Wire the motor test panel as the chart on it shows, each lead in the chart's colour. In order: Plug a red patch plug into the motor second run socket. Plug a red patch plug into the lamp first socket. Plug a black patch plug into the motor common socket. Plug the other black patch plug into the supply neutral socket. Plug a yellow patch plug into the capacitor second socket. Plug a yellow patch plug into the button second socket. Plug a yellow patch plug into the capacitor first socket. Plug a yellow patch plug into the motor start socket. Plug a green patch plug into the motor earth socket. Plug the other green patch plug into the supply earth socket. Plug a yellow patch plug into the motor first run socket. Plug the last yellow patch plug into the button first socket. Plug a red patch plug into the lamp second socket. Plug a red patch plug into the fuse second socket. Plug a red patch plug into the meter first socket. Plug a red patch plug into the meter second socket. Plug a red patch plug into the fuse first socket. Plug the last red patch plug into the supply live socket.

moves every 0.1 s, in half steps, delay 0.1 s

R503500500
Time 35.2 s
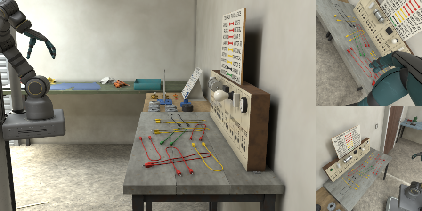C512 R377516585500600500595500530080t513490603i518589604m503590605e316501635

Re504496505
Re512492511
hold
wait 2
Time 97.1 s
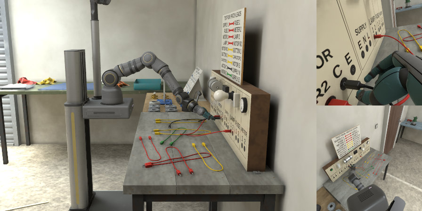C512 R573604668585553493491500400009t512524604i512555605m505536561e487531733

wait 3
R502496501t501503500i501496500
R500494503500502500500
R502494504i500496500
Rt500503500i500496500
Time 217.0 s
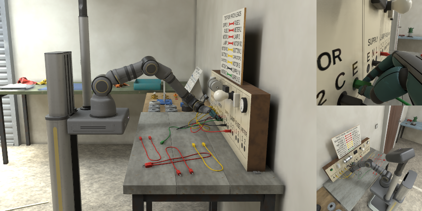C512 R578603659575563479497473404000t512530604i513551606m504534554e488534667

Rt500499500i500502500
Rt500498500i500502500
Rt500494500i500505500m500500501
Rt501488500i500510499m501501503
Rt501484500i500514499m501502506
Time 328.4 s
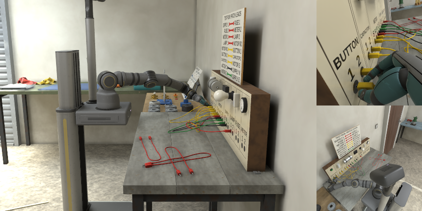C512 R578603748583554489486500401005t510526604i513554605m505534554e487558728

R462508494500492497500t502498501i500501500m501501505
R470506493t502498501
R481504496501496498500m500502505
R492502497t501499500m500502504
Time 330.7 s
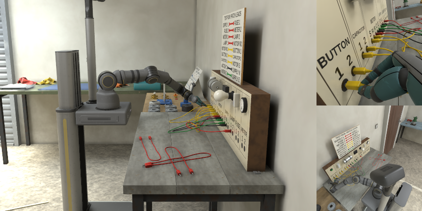C512 R574604748585553492490500400000t512532604i514546606m505537557e489552722

R519504504t502516494i502482492m500500498
R522504507500498500500t502517494i501481492m500500498
R525502506t502517493i502480491
R527502508t503518493i502478490
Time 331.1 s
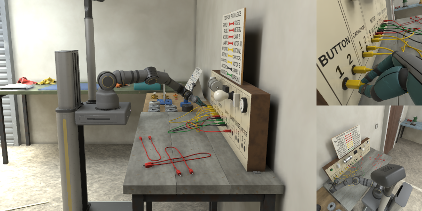C512 R574604749584553491490500401000t512534604i515547607m506537555e488553724

R527502508t503518492i503476489
R523502510t504518492i505474488
R522502507t504519491i505473487
Rt504519491i505471486m500501499
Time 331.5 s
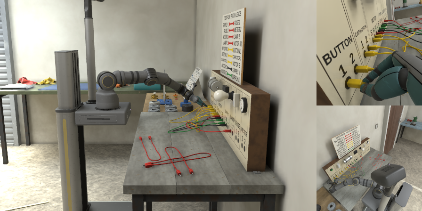C512 R575604749584553491489500401000t511536603i513549607m506537554e488555726

hold
Rt504519490i506469485
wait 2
R510500500t504515493i505473488
R500498497t502499499i502490496m500498503
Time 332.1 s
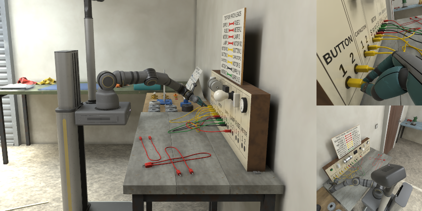C512 R575604749584553491489500401000t511537603i513550607m506538553e488556726

R498498496t502481502i500510499m500497505
Rt502475501i500518498m500499505
R498498499t501477501i500520498
R494498498t500488500i500513499m500500503
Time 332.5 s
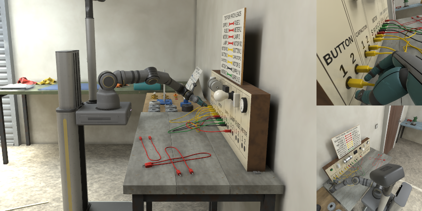C512 R575604749585553492491500400023t513515604i513565605m506536559e489553724

R478486493i500504500m500501504
R455474486i500499501
R429460464
R410454440500502500500
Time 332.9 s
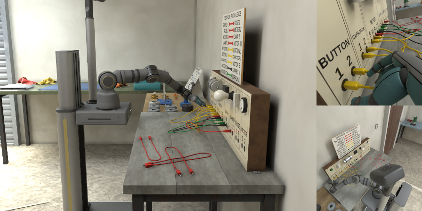C512 R570601748585553493491500400029t513511604i513568606m506537562e489547720

R403454412500508500500e497410400
R406462389499518502500
R416474379499530502500
R427482378499542502500e484450448
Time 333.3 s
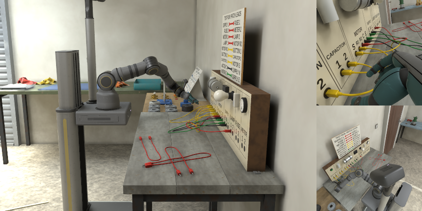C512 R556595734584553488485500401029t513511604i513568606m506537563e489535705

R439488384500552500500e482456477
R450492390500556500500e481458498
R457494398500558500500e483464510
R463496402500558500500e486472512
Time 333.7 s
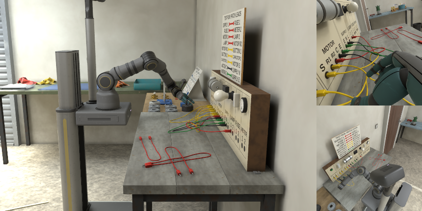C512 R548594717578553467460500408029t513511604i513568606m506537563e486528702

R467498408500558500500e491482508
R467498410500558500500e495488506
R469498412500558500500e498496499
R469498412500556500500e501500496
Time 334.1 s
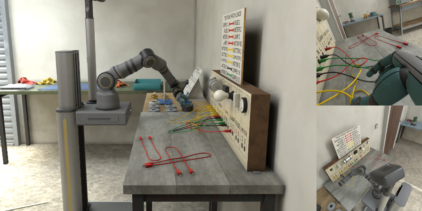C512 R542594702565553445436500424029t513511604i513568606m506537563e485526703

R472498411500556500500e500502493
R470500410500556500500
R470500407500556500500
R469500402500556500500e504506478
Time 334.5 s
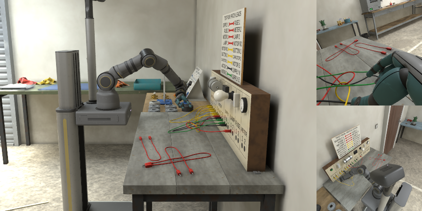C512 R538594691549553431418500442029t513511604i513568606m506537563e485526702

R465500394500556500500e503506472
R464500385500554500500
R458502376500550500500
R456506369500542500500
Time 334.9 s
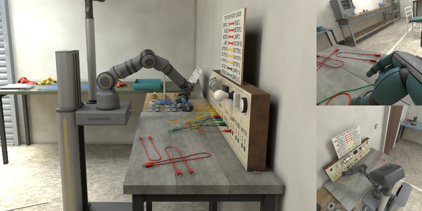C512 R532594672525553419405500470029t513511604i513568606m506537563e485527696

R457512380500530500500
R464514401
R475512434
hold
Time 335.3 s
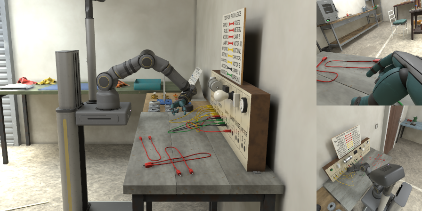C512 R526596657515553416402500482029t513511604i513568606m506537563e484526690

hold
hold
hold
hold
R500500500 B500498500
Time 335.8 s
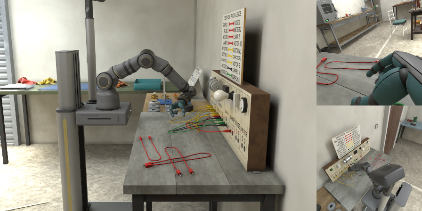C512 R525596654515553416401500483029t513511604i513568606m506537563e483526688

B500491500
B500481501
B500471501
R499500494502500501500 B501461501
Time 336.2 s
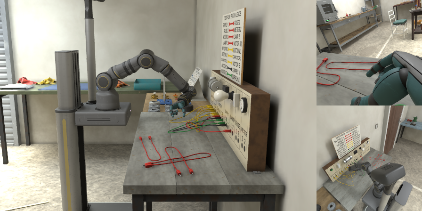C512 R525596648515553416401500483029t513511604i513568606m506537563e483526682

B501452501
B501444502
B500438502
B500433502
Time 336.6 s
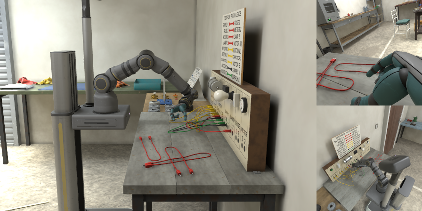C512 R525596628515553417402500482029t513511604i513568606m506537563e483526661

R501500498 B501429502
B501426502
B501424502
B501424502
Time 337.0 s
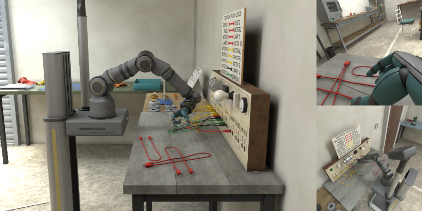C512 R526597599515553417402500482029t513511604i513568606m506537563e484526632

B501426502
B501430502
B500435502
B500441501
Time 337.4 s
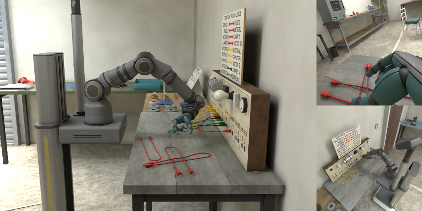C512 R526597571516553417402500481029t513511604i513568606m506537563e484526605

B500449501
B501457501
B501466501
B501475501
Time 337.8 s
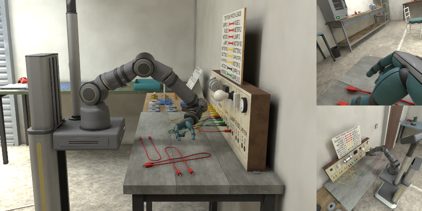C512 R527597553516553417402500481029t513511604i513568606m506537563e484526587

B500486501
hold
hold
hold
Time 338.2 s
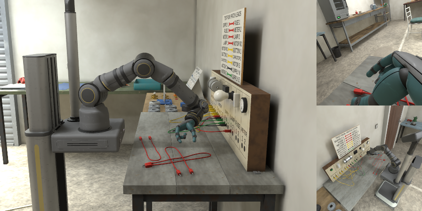C512 R527597550516553417402500481029t513511604i513568606m506537563e484526583

hold
hold
R500484497
R500476493
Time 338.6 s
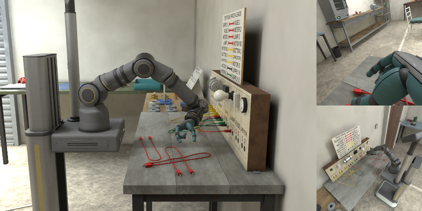C512 R527596550516553417402500481029t513511604i513568606m506537563e484526583

R501504486500502500500
R504546478500504500500
R504586471500506500500
R505602466500506500500
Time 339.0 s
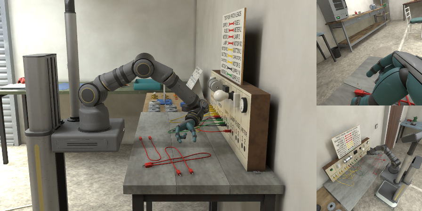C512 R527600548515553417402500482029t513511604i513568606m506537563e486529582

R504596468
R503578472
R502552481
R501528488
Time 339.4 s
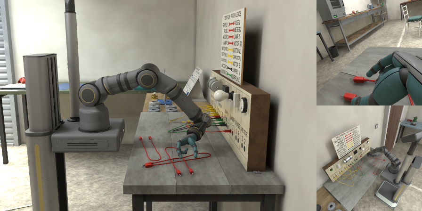C512 R528613543513553416401500484029t513511604i513568606m506537563e489539581

hold
hold
hold
hold
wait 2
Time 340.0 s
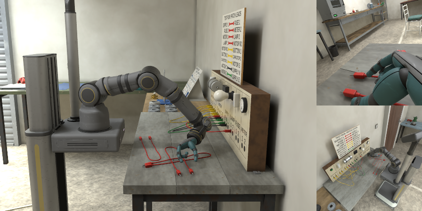C512 R528614543513553416401500484029t513511604i513568606m506537563e490540581

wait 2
R501502488t500506500i500495500
R504508475t500511500i500490500
R507518460t500507499i500494499m500500499
R508526453t499500500i500498500m500499500
R507534460t500503500i500497500
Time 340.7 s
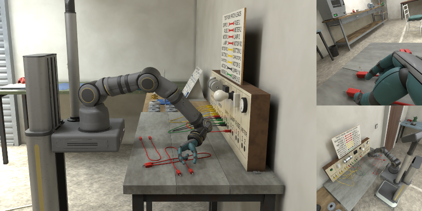C512 R528616538513553416401500484018t513518604i513560605m506537562e490542579

R504536468t501506499i501492498m500500499
R502530481t500501500i500498500m499500500
Rt500502500i500498500
Rt501510498i501491498m500500499
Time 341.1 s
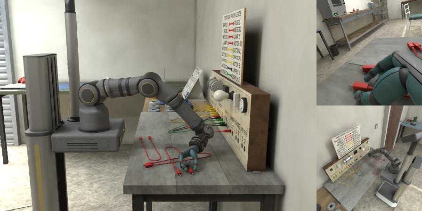C512 R529621535513553416401500484013t513521604i513556605m505536562e490546578

Rt500502500i500498500m501500500
Rt499498501i499504501m500500501
Rt498494501m500500501
Rt498499501i499500501
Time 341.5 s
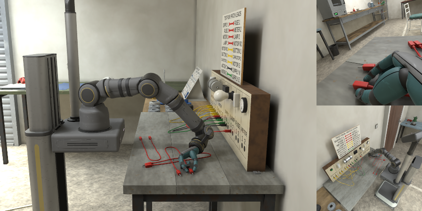C512 R529621534513553416401500484010t514523604i513555605m505536562e490546578

Rt499504500i500496500
Ri500495500
Rt499505500i500494500
Rt499505500i500495500
Ri500494500
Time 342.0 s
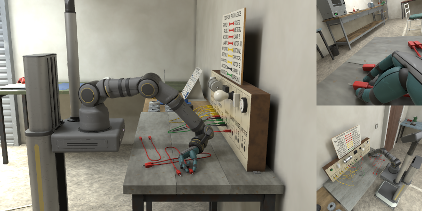C512 R529621534513553416401500484005t514526604i513551606m505536562e490546578

Rt499501500i500496499
Rt500512495i502485494m500500499
Rt502524489i505475487m500500497
Rt503532483i506470481
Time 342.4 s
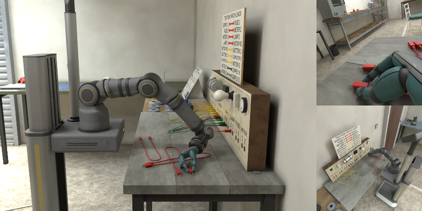C512 R529621534513553416401500484001t514528604i513547606m505536562e490546578

Ri506471483m500500497
Rm500500497
R500500500t503531484
Ri506471482m500500497
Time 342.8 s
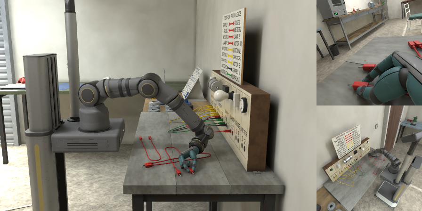C512 R529621534514553416401500484000t514529604i514547605m505537558e490546578

hold
hold
Rm499497498
hold
hold
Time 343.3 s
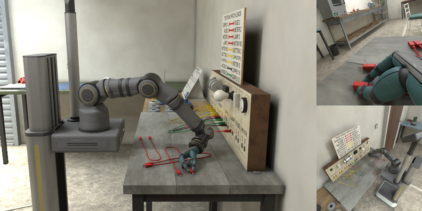C512 R529621534513553416401500484000t514529604i514547605m505534555e490546578

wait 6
R504480505
R506456515500498500500
R517432538500486500500
R526420559500472500500
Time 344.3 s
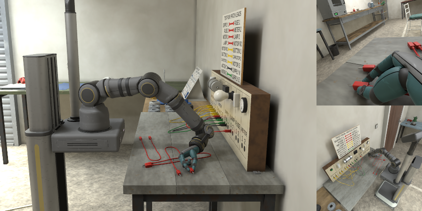C512 R529618536514553416401500484000t514529604i514547605m505534554e490543579

R534424575500460500500
R536434582500452500500
R536446582500448500500
R534456581502448501500
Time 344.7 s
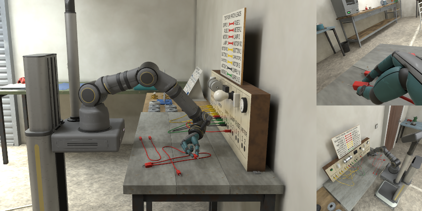C512 R534608545527553420405500468000t514529604i514547605m505534554e488534583

R532464577502448501500
R532468574502448501500
R532472571500446500500
R532474571500446500500
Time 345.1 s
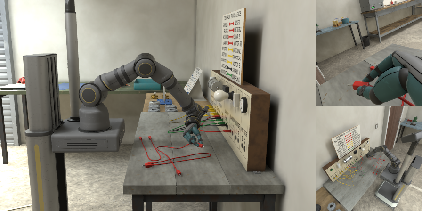C512 R540602558550554432419500441000t514529604i514547605m505534554e484524589

R532476571500446500500
R532478571500446500500
R533478570500446500500
R534480571500446500500
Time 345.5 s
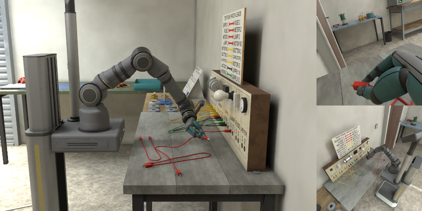C512 R546598569566554448438500421000t514529604i514547605m505534554e481518592

R539482572502448501500
R542486574502448501500
R550490577502446501500
R557496580500446500500
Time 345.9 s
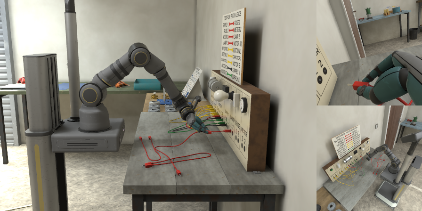C512 R552596581578554468462500408000t514529604i514547605m505534554e478515594

R570510580500448500500e512516507
R582524577500454500500
R582538561500466500500
R575544544
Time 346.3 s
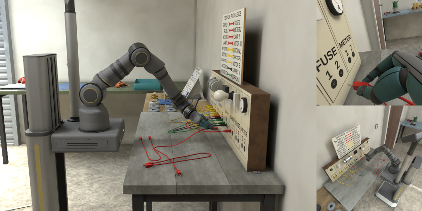C512 R562597593583554489487500401000t514529604i514547605m505534554e481519596

R558540523
R540532510
R523520502
hold
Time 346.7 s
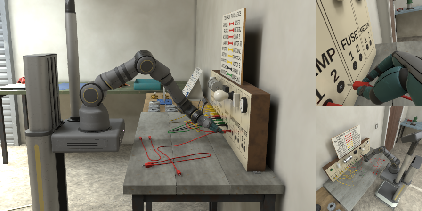C512 R571603598584554494492500400000t514529604i514547605m505534554e485525597

hold
hold
hold
R504500498500498500500
R508500499
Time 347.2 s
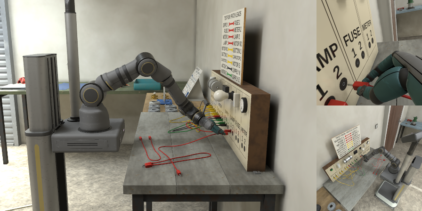C512 R572604598584554494493500400000t514529604i514547605m505534554e486526597

R514500498
R516498499
R516498499
R516498499
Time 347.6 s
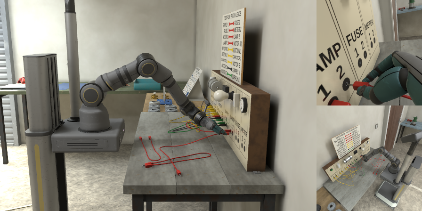C512 R574604598584554494494500400000t514529604i514547605m505534554e486527597

R517498500
R520500500
R523500502
R525500504
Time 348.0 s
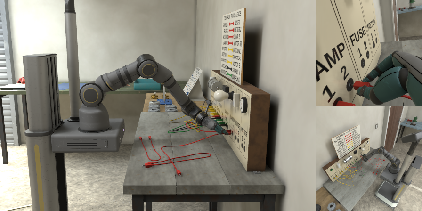C512 R576604598584554494493500400000t513530604i513547605m505534554e487529598

R524500505
R526500505
hold
R522502504
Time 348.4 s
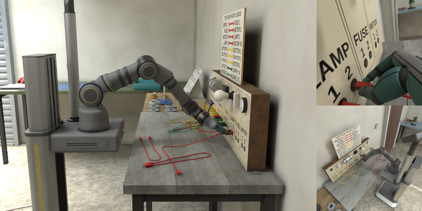C512 R578603598584554494493500400000t510531603i513548605m505534554e487530598

hold
hold
hold
R504502501
R497502498
